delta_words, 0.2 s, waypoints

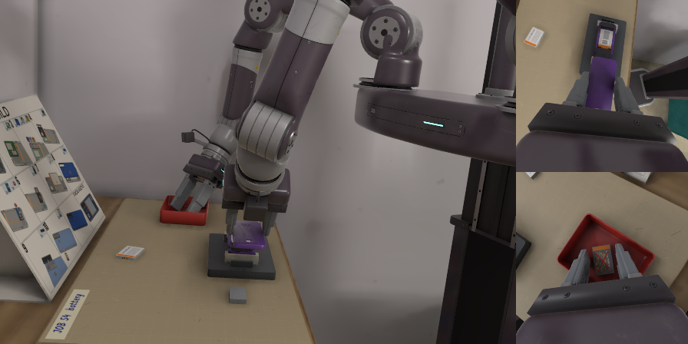R -135 354 1218, -41 80 -43, -72 1 70, 48. L 7 269 858, -6 76 64, 100 1 7, 47. Base. Camera 391, 2 21 98, 100 -8 0

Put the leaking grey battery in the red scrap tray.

R right 1 up 8 near 1 L close 10
